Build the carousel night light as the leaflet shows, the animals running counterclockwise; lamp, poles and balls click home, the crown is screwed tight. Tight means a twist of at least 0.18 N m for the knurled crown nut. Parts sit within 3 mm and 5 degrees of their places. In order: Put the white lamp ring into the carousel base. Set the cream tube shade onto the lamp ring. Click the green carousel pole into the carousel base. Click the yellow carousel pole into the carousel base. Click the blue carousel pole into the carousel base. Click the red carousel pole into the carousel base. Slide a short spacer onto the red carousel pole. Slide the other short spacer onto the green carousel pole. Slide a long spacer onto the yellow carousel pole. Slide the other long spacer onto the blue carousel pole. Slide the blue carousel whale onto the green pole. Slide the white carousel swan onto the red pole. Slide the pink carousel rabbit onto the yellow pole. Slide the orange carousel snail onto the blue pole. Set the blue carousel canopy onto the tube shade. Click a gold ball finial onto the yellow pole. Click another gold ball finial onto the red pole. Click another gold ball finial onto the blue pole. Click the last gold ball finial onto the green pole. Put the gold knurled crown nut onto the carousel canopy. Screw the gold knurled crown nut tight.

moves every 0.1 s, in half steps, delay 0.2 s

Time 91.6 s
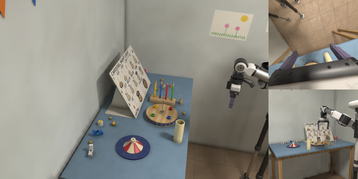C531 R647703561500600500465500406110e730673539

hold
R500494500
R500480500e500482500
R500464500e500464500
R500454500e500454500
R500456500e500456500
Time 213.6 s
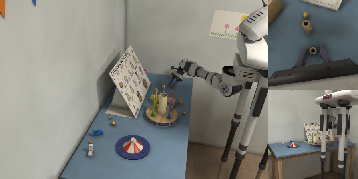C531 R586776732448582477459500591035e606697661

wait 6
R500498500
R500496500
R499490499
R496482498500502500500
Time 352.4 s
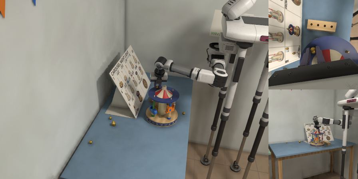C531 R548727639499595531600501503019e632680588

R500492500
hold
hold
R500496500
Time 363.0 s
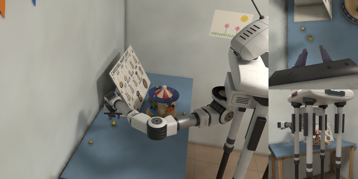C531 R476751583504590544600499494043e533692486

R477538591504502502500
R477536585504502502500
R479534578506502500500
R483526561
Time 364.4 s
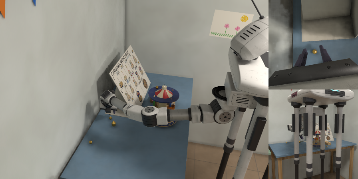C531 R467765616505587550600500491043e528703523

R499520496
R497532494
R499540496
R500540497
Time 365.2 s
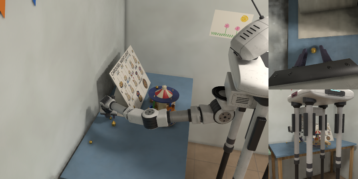C531 R467775614505587550600500491043e529708525

hold
R500500500
R500500500500500500460
R500500500500500500460
R500500500500500500460
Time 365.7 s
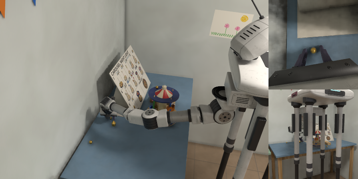C531 R467776614505587550600500491043e530709525

R500500500500500500466
hold
hold
hold
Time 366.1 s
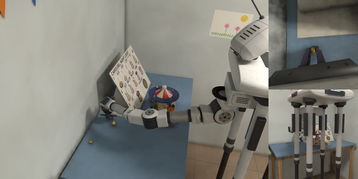C531 R467776614505587550600500491019e530709525

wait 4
R500496500
R500490500
R503480500
R509468498500496500500
R514454495500494500500
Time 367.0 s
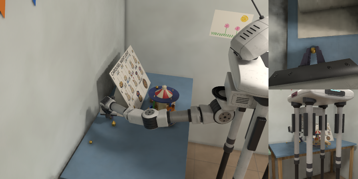C531 R467775614505587550600500491018e529708525

R526436490500490500500
R536422486500484500500
R545414484500480497500
R552412483500478497500
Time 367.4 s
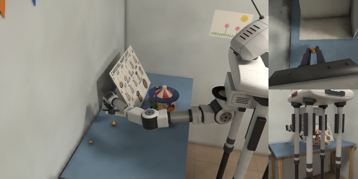C531 R471764613501587550600501497018e528703517

R555410486499478499500
R555408486500476500500
R553408487501476499500
R553408487500476497500
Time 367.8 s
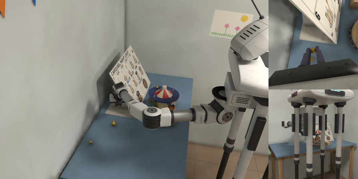C531 R481747610494587550599500512018e528690503

R551410491499478499500
R551414494500478500500
R553416496500476500500
R558418496499474499500
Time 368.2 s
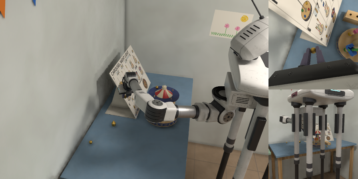C531 R493725607484587547595500531018e531674495

R567428499499470499500
R575446503499466499500e511460506
R583468506499460499500e496496517
R589484512501456499500e488508535
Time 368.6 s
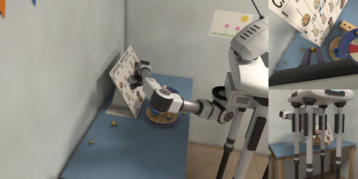C531 R505710607476587544588500548018e536658493

R591494518500454500500e487500557
R591498523500454500500e483504577
R592500530499454499500e488496597
R593500535499452499500e491500616
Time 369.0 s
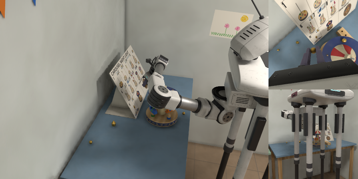C531 R526705610462586533566500575018e534657500

R593502540499452499500e503494629
R591502547500454500500e518482634
R586502551500454500500
R584504554500456500500
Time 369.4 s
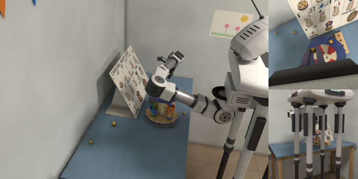C531 R546705618454587518536500593018e532657523

R574514552500462500500
R561528544500468500500e543492593
R542540532500478500500
R526548520501486499500
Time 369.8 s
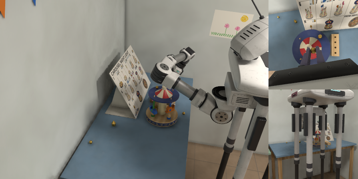C531 R562707629450586503506500600018e540653550

R512550511
R504544504500498500500
R501528501
R500514500
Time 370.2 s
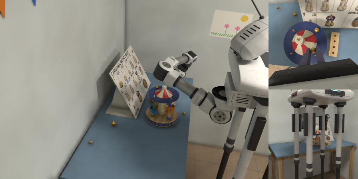C531 R567716633450587499497500600018e545656561

R500506500
R500502500
hold
hold
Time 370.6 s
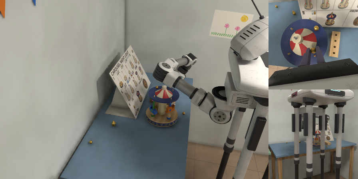C531 R567720633450586499497500600018e544657562

hold
R503500500
R507502499
R516504499
R523506498
R523508498
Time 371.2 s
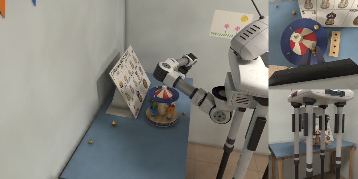C531 R568721633450586499497500600018e545658562

R517510498497500500500
R509510498
R504510499
R500510500
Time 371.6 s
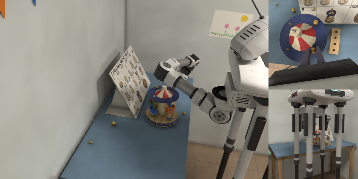C531 R573722633450586498497501600018e546658565

R500510500
R500510500
R500510500
R500514500
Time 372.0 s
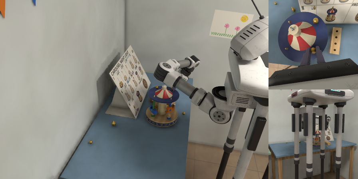C531 R573724633450586498497501600018e546659565

R500512500
hold
R501504499
hold
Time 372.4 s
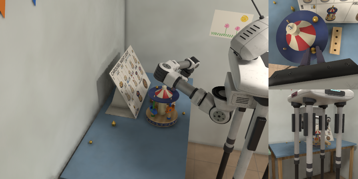C531 R573726633450586498497501600018e546660566

hold
R500510500
R500516500
R500520497
R499522499500500497500
R499516499
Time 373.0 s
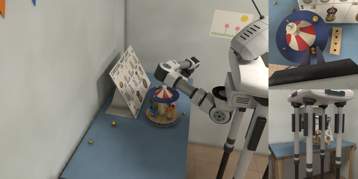C531 R573726633449586498497501600018e546660566

R500508497
R499500499
R500492497
hold
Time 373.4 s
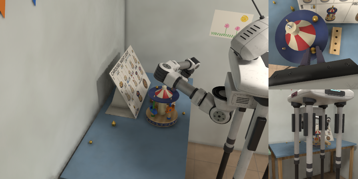C531 R573727633449586499497500600018e546660566

R501492499
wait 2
R500496500
R501500499499498501514
hold
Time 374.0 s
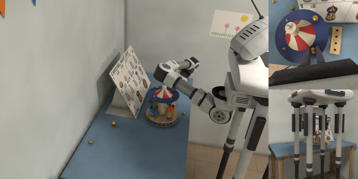C531 R573727633450587498497500600018e545660566

R500500500500500500500
hold
hold
hold
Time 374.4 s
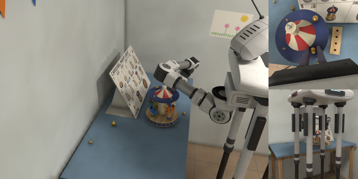C531 R573727633450587498497501600031e546660566

hold
R501498499
R504496499
R510488499500502500500
R517482501500506497510
R528478502499512496500
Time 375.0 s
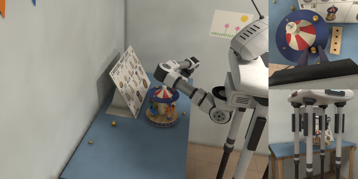C531 R573727633450587498497501600032e546660566

R538478501499520493500
R550488498499532490500
R554502497499538487500
R552528499498538486500
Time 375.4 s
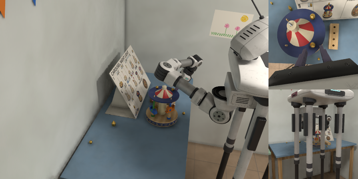C531 R579722633453588502506501600042e547658566

R547552498498536486500
R537576499498528489500
R528590499498522491500
R523602498497518494500
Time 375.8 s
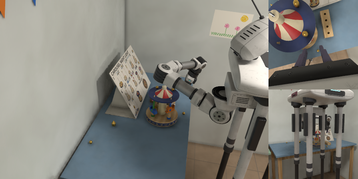C531 R590728633463592512533500594042e545662566

R520604498499514496500
R517596498499512496500
R514584498499512496500
R511568498499510496500
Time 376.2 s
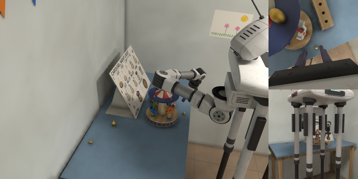C531 R595749632470594515546500589042e544674569

R509550498
R506530500499504499500
R503514500
R500504500
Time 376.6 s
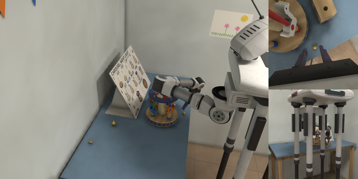C531 R598763632473595516551500586042e544682571

hold
hold
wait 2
R499504501
R498508504
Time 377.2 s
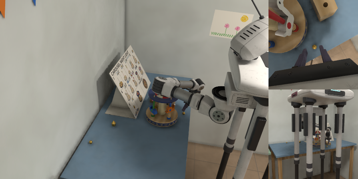C531 R598766632474595516553500585042e544684571

R498520504
R500532506
R500538503
R500536503
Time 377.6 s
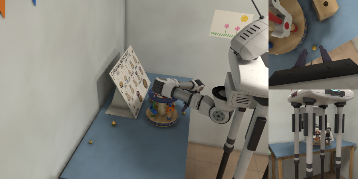C531 R598769633474595516553500585042e545685572

R500528500
R500520500
R500512500
hold
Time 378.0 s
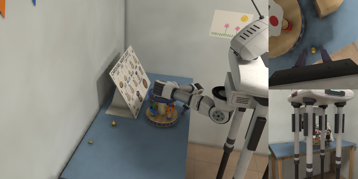C531 R598775633474595516553500585042e546689573

hold
R500500500500500500460
R500500500500500500460
R500500500500500500460
hold
R500500500500500500468
